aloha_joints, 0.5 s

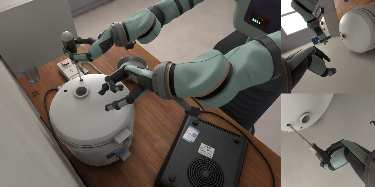R joints 59 32 -22 93 10 -86 -13, 687 -268 391, 56 -82 -8, 82 56 -6, 23, tips 13 21 104, 19 57 105, 6 56 105. L joints 127 24 -138 47 37 37 18, 723 -46 427, 85 -25 -47, 28 96 0, 15, tips 13 -20 104, 13 -59 105, 5 -37 62. Torso joints 242. Camera 834 185 778, -39 -45 -80, -76 65 1
[2.218, 0.411, -2.404, 0.823, 0.650, 0.652, 0.312, 0.19, 0.013, -0.020, 0.104, 0.013, -0.059, 0.105, 0.005, -0.037, 0.062, 1.037, 0.557, -0.391, 1.629, 0.182, -1.501, -0.226, 0.29, 0.013, 0.021, 0.104, 0.019, 0.057, 0.105, 0.006, 0.056, 0.105, 0.242]

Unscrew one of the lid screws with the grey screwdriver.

[2.216, 0.407, -2.407, 0.815, 0.648, 0.656, 0.316, 0.19, 0.013, -0.020, 0.104, 0.012, -0.059, 0.105, 0.005, -0.037, 0.063, 0.938, 0.802, -0.386, 1.756, 0.470, -1.105, -0.452, 0.11, 0.017, 0.036, 0.100, 0.019, 0.048, 0.102, 0.005, 0.050, 0.103, 0.242]
